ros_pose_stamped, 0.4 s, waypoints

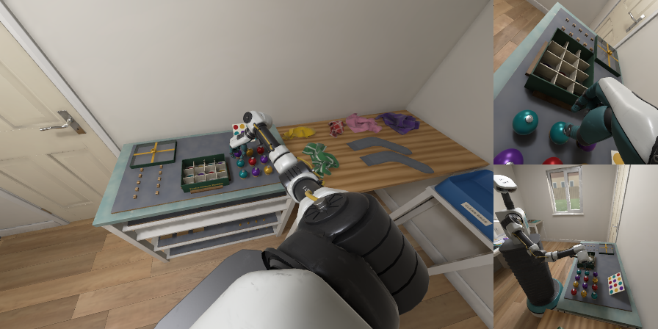R 516 -415 106, 2 4 -100, 64 77 4, 10, tips 15 29 124, 16 64 126, 6 43 74, -10 40 66, -22 39 60. Base. Head -42 49. Camera 50 -58 717, 49 -44 -75, -67 -74 0
pose: {position: {x: 0.5157, y: -0.4149, z: 0.1061}, orientation: {x: 0.340, y: 0.940, z: 0.020, w: 0.002}}
gripper: {position: 0.0099}
thumb: {thumb_x: 0.0154, thumb_y: 0.0287, thumb_z: 0.1242}
index: {index_x: 0.0156, index_y: 0.0640, index_z: 0.1256}
middle: {middle_x: 0.0059, middle_y: 0.0431, middle_z: 0.0737}
ring: {ring_x: -0.0097, ring_y: 0.0397, ring_z: 0.0659}
little: {little_x: -0.0216, little_y: 0.0386, little_z: 0.0596}
base: {forward: 0.0000, left: 0.0000, turn_left: 0.000}
head: {pan: -0.732, tilt: 0.851}

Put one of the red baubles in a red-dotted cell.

pose: {position: {x: 0.4988, y: -0.4557, z: 0.1027}, orientation: {x: 0.386, y: 0.923, z: 0.010, w: 0.002}}
gripper: {position: 0.0029}
thumb: {thumb_x: 0.0154, thumb_y: 0.0327, thumb_z: 0.1237}
index: {index_x: 0.0156, index_y: 0.0602, index_z: 0.1244}
middle: {middle_x: 0.0058, middle_y: 0.0433, middle_z: 0.0742}
ring: {ring_x: -0.0097, ring_y: 0.0399, ring_z: 0.0662}
little: {little_x: -0.0207, little_y: 0.0391, little_z: 0.0598}
base: {forward: 0.0001, left: 0.0000, turn_left: 0.000}
